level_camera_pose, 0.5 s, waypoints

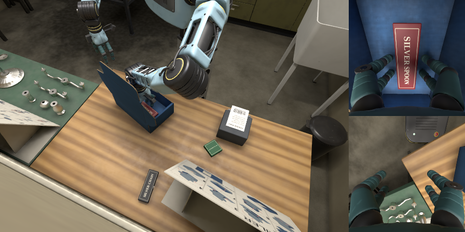R -348 647 790, 0 100 0, 62 0 -78, 82, tips 19 -49 131, 19 49 131, -19 49 131, -19 -49 131. L -145 755 542, 0 100 0, -68 0 -73, 55, tips 19 36 131, 19 -36 131, -19 -35 131, -19 35 131. Base. Camera 776, 0 84 54, 100 0 0
R413662448500600500562500422082t500500500i500500500m500500500r500500500 L464689386500600500432500427055t500500500i500500500m500500500r500500500 B500500500

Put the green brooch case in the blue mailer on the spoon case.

R413662448500600500562500421082i500501500m500501500r500499500 L464689385500600500432500427056 B500499500
